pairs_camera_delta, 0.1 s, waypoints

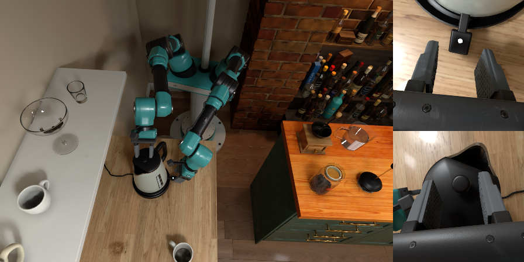R -213 93 1044, -4 98 20, -100 -3 -3, 46. L -87 212 1221, -57 56 61, -2 -75 66, 46. Camera 1193, 5 -55 -83

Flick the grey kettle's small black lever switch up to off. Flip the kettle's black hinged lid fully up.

R: position x=-2 y=+19 z=+2 rotation rx=+0.3 ry=-0.1 rz=+0.2 | L: position x=-12 y=+12 z=+14 rotation rx=+0.1 ry=-0.4 rz=-0.5
